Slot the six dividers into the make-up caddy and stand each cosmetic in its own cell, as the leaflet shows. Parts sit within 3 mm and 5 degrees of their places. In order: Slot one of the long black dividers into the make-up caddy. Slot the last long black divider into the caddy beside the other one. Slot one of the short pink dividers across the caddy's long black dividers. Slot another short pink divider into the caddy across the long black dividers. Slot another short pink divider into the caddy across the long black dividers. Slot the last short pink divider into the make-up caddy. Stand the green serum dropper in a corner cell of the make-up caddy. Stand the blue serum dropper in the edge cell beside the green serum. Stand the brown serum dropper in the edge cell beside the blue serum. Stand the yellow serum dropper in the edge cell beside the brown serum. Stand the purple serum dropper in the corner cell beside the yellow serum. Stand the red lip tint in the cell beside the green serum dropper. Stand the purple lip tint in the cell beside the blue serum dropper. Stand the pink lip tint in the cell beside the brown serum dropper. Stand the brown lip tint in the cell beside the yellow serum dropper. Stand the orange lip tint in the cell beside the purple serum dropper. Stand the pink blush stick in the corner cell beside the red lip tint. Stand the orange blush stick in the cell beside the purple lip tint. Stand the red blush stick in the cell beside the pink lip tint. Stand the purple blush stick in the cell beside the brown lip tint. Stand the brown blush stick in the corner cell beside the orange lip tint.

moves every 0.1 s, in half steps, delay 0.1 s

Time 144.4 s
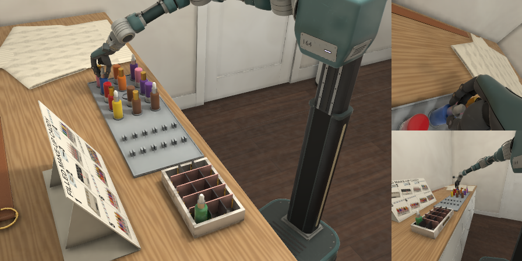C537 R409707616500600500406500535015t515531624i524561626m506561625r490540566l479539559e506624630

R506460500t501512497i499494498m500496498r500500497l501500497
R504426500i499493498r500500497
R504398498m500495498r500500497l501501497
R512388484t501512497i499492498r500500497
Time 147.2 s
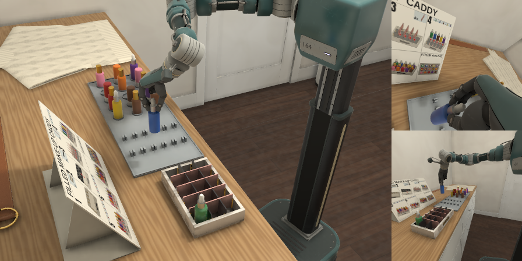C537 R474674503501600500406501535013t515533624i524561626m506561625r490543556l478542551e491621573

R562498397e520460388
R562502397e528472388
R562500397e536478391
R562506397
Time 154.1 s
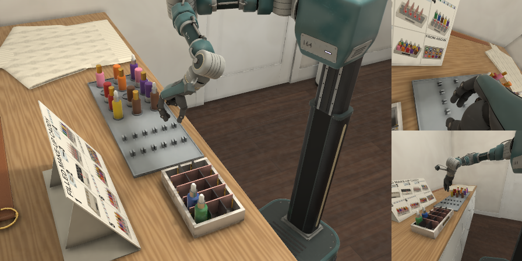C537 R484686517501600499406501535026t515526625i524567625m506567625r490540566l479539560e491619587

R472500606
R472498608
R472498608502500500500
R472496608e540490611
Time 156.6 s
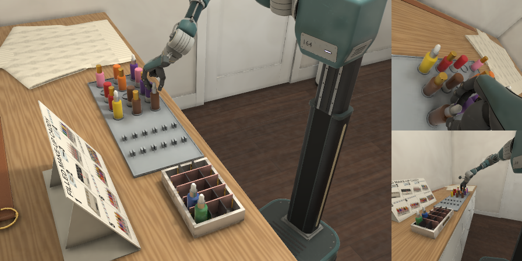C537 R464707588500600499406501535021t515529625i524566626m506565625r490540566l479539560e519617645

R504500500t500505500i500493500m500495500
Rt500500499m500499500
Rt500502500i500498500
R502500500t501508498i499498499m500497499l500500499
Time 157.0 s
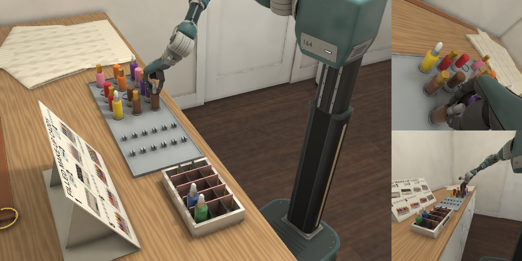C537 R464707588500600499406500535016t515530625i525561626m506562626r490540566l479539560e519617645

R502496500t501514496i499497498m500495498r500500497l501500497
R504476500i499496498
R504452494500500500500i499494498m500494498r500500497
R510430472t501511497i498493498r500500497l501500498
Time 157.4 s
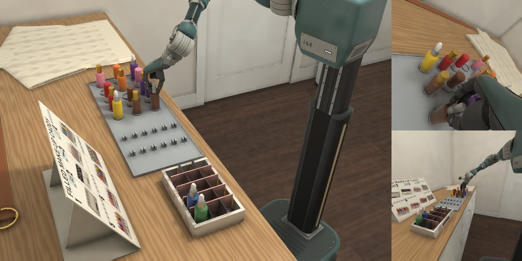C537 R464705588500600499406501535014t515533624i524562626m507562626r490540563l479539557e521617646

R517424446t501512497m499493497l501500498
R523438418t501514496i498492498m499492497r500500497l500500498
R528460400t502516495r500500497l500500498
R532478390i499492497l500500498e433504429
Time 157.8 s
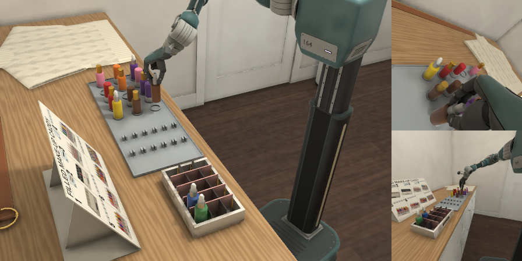C537 R468692577500600499406500535013t515533625i524561626m506561625r491540560l479539555e515617641

R532488388r500501497l500501498e429498415
R532494388t501515495
R532498390
R534498391r499501499l500501499
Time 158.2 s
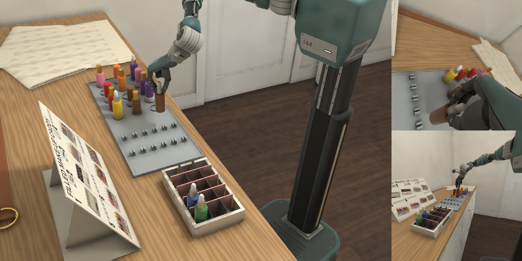C537 R473690554500600500406501535013t515533624i524561625m506561625r491541557l479540552e501618622

R534498389
R534498389e462506385
R534498389m500492497r500502499l500501499
R532498390
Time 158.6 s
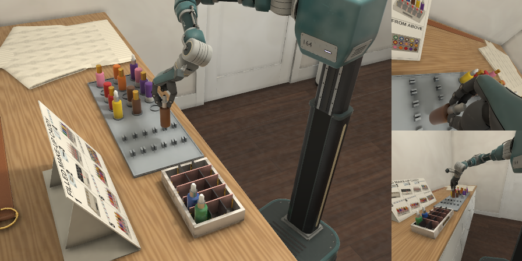C537 R479690532501600500406501535013t515533624i524561625m506561625r490541556l478541551e492619599

R534500391
R534498391e496508386
R534498391e504508386
R532498390498500500500e510504394
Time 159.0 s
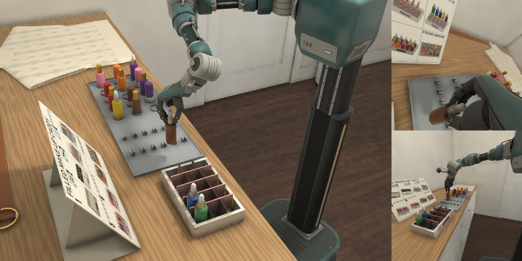C537 R485690509501600500406501535013t515533624i524561625m506561626r490543556l478542551e491622575

R534498391
R532498390
R534498391
R534498393e540508395
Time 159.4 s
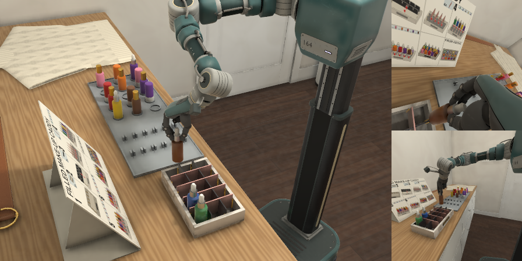C537 R491690487501600500406501535013t515533624i524561625m506561626r490543556l478542551e496624554

R532498394e546506399
R527506410e545508413
R521512432
R513510464
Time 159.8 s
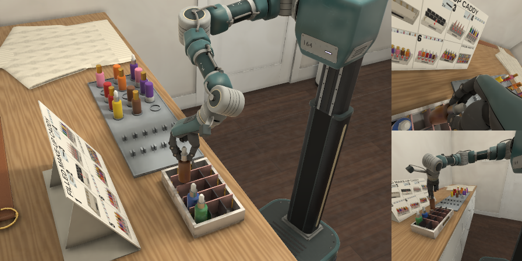C537 R496691467502600500406502535013t515533624i524561625m506561626r490543556l478542551e504625536

hold
R502500500
hold
hold
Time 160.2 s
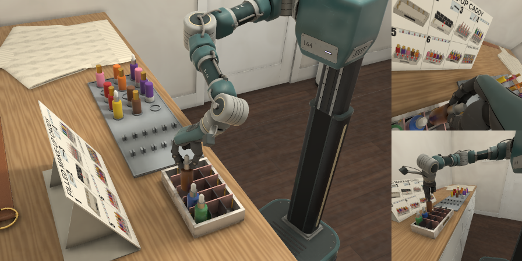C537 R497692464501600499406502535013t515533624i524561625m506561626r490543556l478542551e505626535

hold
R506500496504500500500
R508502492508502502500
R508510494508502502500
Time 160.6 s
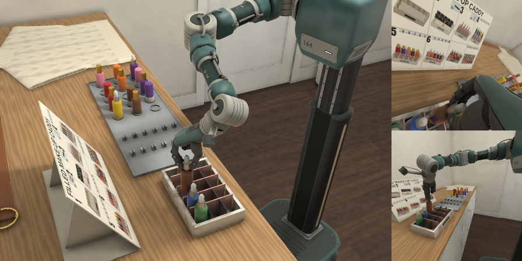C537 R497693463501600502406500535013t515533624i524561625m506561626r490543556l478542551e506626533

R506518498
R502528502
R500536500
R502544500
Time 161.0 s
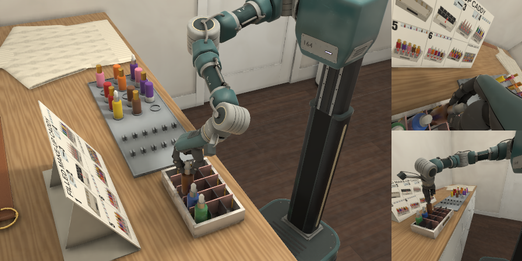C537 R497698463501600504407499536013t515533624i524561625m506561626r490543556l478542551e508629532

R504546500
R504538500
R504528500
R502518500e506504494
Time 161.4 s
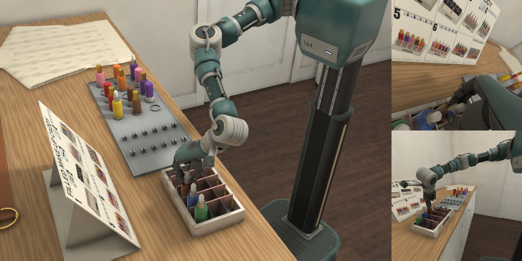C537 R498706463501600504407499536013t515533624i524561625m506561626r490543556l478542551e510634531

R502512500
hold
hold
hold
R502500502t500508498i499496499m500496498
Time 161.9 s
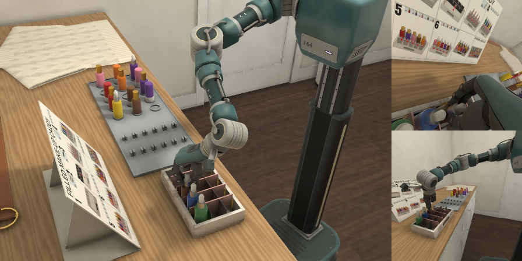C537 R497708463501600503407499536013t515533624i524561625m506561626r490543556l478542551e510634530

Rt499500500i500499500m500499500
Rt500499500i500501500m500501500
Rt500499500i500502500m500502500
Rt500499500i500503500m500503500
Rt500498500i500503500m500503500
Rt500495500i500504500m500504500r500498504l500499503
Rt500496500i500502500r500499504
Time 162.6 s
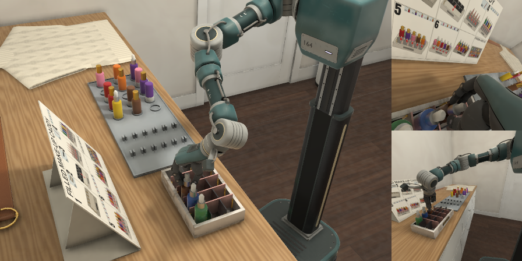C537 R497708463501600504407499536020t515530625i524565626m506565626r490543556l478542551e510634531

Rr500498507l501498506
Rl500499503
Rr500500503l500500503
Rr500500502l500500502
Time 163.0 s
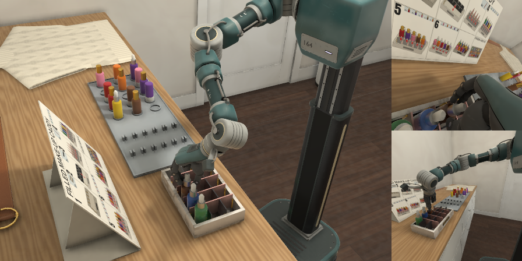C537 R497708463501600504407499536025t514526625i524566626m506567626r490541563l478540556e510634531

Rr500500502
hold
Rr500500502l501500501
R504494500
R504472500
R502444500l500499501
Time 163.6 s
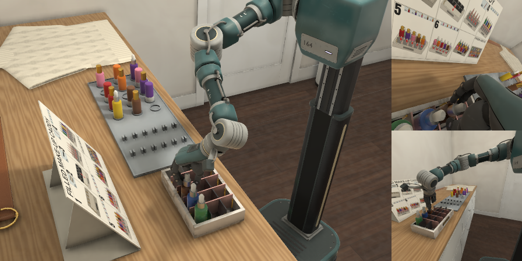C537 R498707463501600504407499536025t514526625i524566626m506567626r490541566l479540559e510633531

R498414504
R494402514
R477420542e463452541
R459452571e453462567
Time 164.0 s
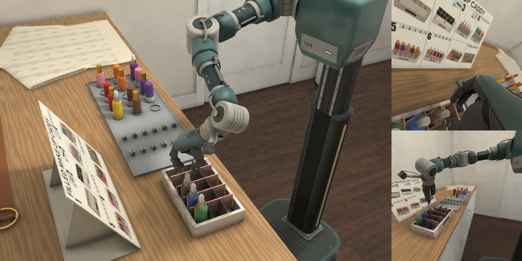C537 R496691465500600503407499536025t515526625i524566626m506567626r490541566l479539560e504624536

R445480591500500500500
R442492595
R444498595
R445498593500500500500e468490596
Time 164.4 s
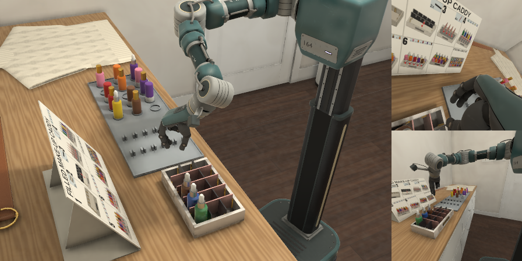C537 R485687483500600503407499536025t515526625i524566626m506567626r490541566l479539560e495621555

R445500593e474488598
R444500595500500500500e480488598
R444500597500500500500e486492600
R442498595498500500500i500501500e492490602
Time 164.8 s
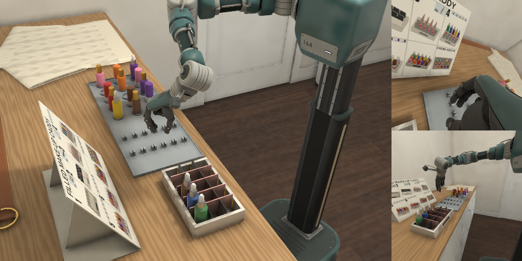C537 R473687502501600502406500535025t515526625i524566626m506567626r490541566l479539560e491619575

R443498593
R444498595
R444498595500500500500
R444498595
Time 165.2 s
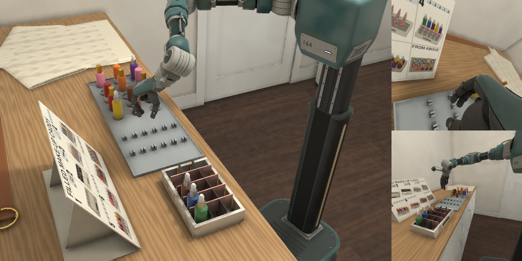C537 R461687521501600501406500535026t515526625i524567626m506567626r490541566l479539560e492618595

R444500595
R444498595e521494578
R444498595498500500500e523490572
R445496593e527492572
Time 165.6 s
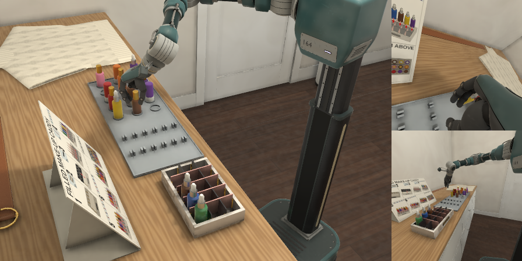C537 R450686541501600501406501535026t515526625i524567626m506567626r490541566l479539560e496617611

R444498595e527498564
R444500595e525500554
R445510593
R449522587
